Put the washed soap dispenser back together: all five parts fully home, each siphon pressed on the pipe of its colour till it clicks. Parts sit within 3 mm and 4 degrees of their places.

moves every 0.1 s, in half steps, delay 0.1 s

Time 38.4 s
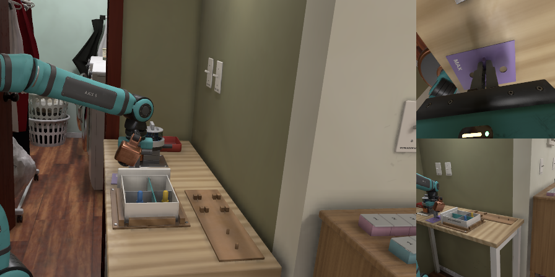C514 R447626584500600500599500517005

R499472497
R501444491
R506420482501498498500
R512400460
R519392439500496500500
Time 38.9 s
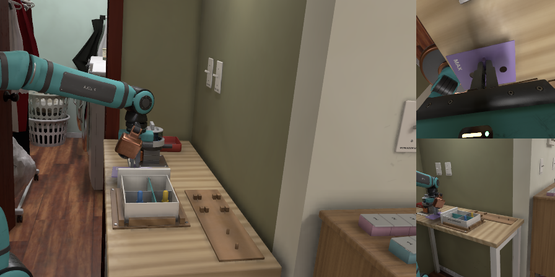C514 R448617583500600501598500517005

R527400414
R533412396498496499500
R539428382498496499500
R542444374
R545456369498496499500
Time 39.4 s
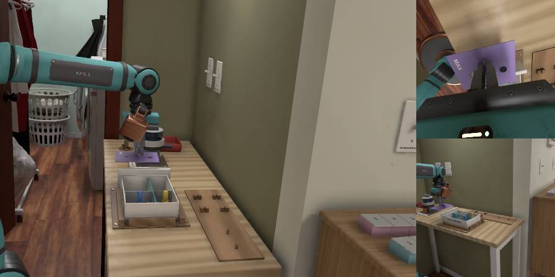C514 R454600565500600501598500520005

R545468364
R546480362498496499500
R545490360
R547502361498496499500
R545514364
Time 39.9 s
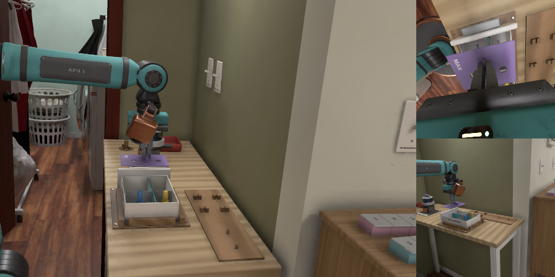C514 R463594538500600501597500522005

R540532380498496499500
R532546403
R520552435
R511546462
R503530483
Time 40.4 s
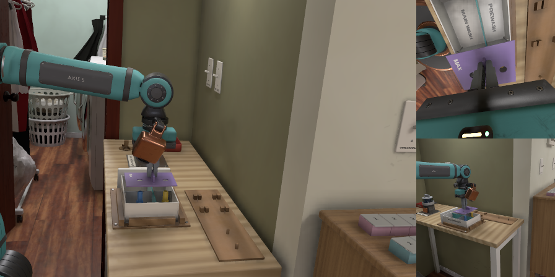C514 R470601518500600501597500524005

hold
hold
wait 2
R500504500
R502512501
R502518501
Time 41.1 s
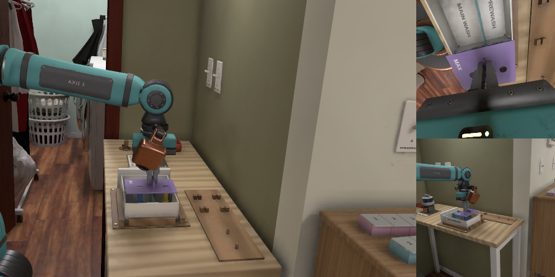C514 R470604517500600501597500524005

R500522500
R498524499
R497524501
R497524501
R498524499
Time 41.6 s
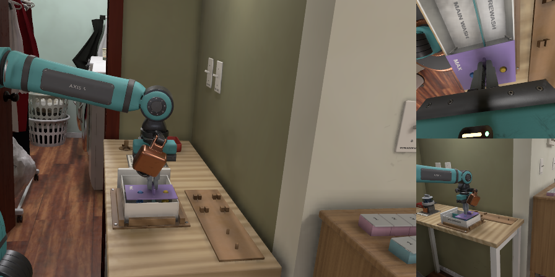C514 R471609517500600501597500524005

R498524499
R498526499
R498528499
R498530499500500500500
R498532499
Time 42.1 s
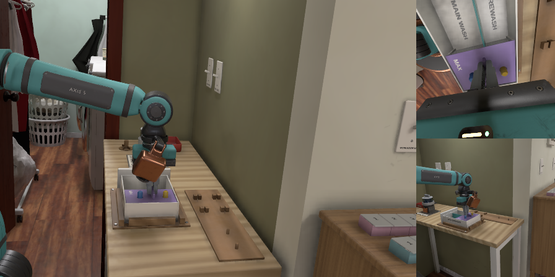C514 R471612517500600500597500524005

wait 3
R498518499
R498506499500500500517
R498504499
R498498499500500500500
hold
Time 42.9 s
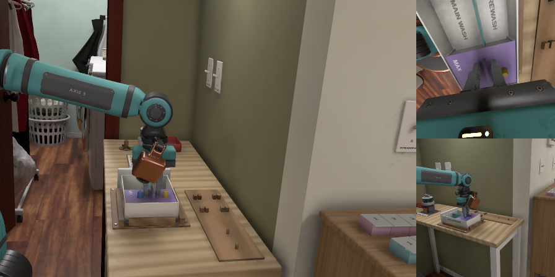C514 R471613517500600500597500524022

R498496499
R498486499
R498472499
R498442499
R497416498
R491388495
R483372490500500500538
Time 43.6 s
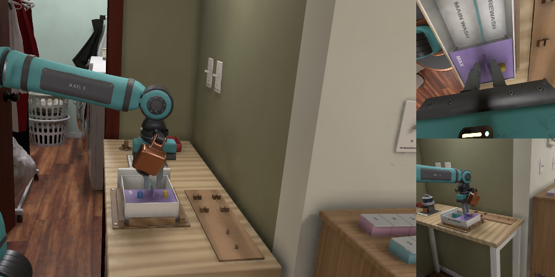C514 R471606517500600500597500524022

R475372483
R471384478
R473412479
R477438484
R484466491
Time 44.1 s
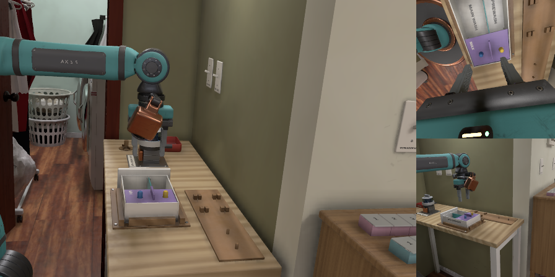C514 R467583514500600500597500524060

hold
hold
hold
hold
hold
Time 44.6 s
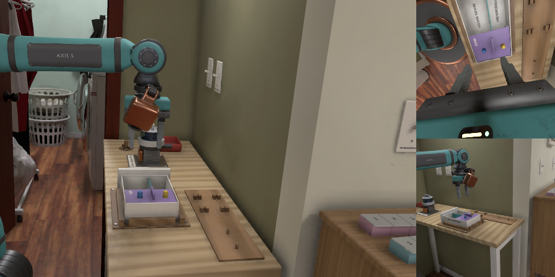C514 R465579513500600500597500524060

hold
hold
hold
hold
hold
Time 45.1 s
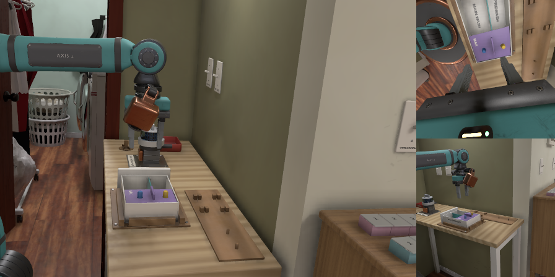C514 R465579513500600500597500524060

done
